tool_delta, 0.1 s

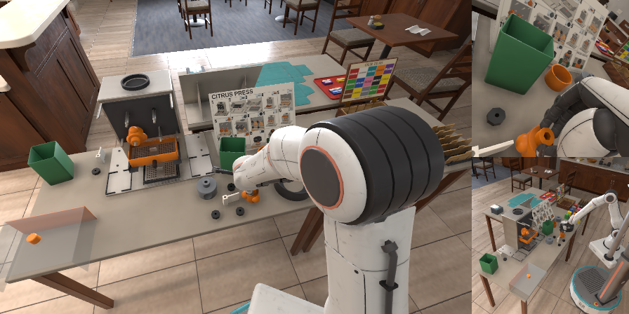R 69 752 518, 0 100 -1, 39 1 92, 22, tips 22 44 176, 33 88 178, 8 86 178, -14 58 85, -30 58 77. Base. Camera 827, 0 74 67, 100 0 0

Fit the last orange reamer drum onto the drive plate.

R502499471499499498485t502521494i498488497m500490496r500501497l500500499 B500500500
